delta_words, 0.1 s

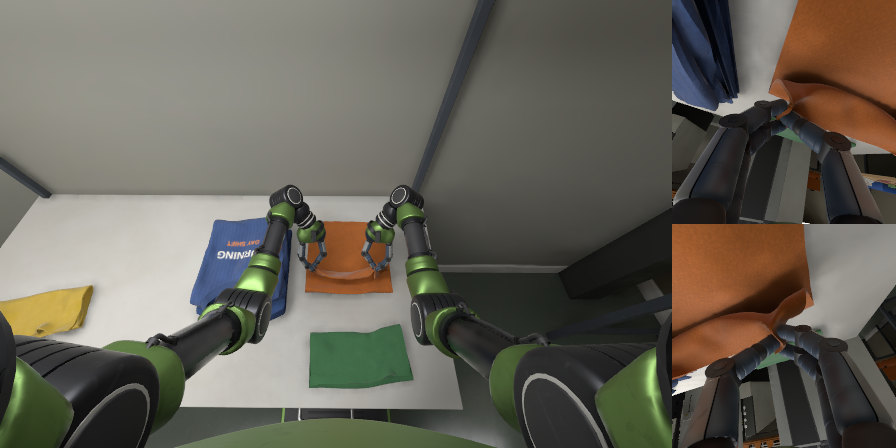R 136 822 365, 0 79 -61, 95 -18 -24, 0, tips 0 -13 144, 12 1 145, -12 0 145. L -77 822 366, 0 79 -61, 96 18 23, 0, tips 0 5 145, 12 -5 147, -12 -3 146. Base. Head 0 57. Camera 1705, 0 84 54, 100 0 0

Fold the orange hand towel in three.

R down 19 away 15 tipnear 7t500526486i500481489m500480488 L down 20 away 15 tipnear 7 tipleft 1t500472482i500524486m500522487 B500500500
